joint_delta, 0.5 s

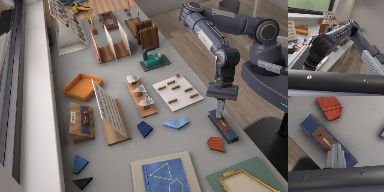R joints 25 61 70 110 -89 64 -137, 479 -17 55, 34 25 -91, 61 -79 1, 0. L joints -13 -5 -15 128 75 67 71, 343 53 318, 23 -97 -7, -94 -24 24, 110. Torso joints 432. Camera 1012 494 826, -31 -68 -66, -85 51 -13

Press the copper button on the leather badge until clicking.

R500488505499521506494528 L499498501499499499504500
